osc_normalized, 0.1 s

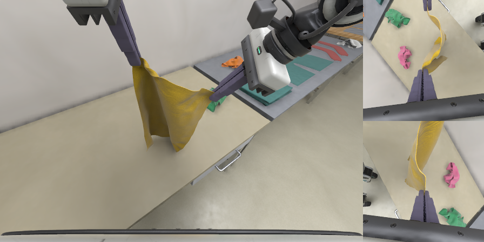R 444 -95 1126, 28 45 -85, 96 -6 28, 2. L 448 106 1231, 36 0 -93, -93 -1 -36, 3. Base. Head 0 50. Camera 147 0 1369, 64 0 -77, 0 -100 0

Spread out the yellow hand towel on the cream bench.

[0.013, -0.014, 0.074, -0.072, -0.028, -0.017, 1.00, 0.014, 0.009, 0.006, 0.000, -0.023, 0.000, 1.00, 0.000, 0.000, 0.000, 0.000, 0.000]
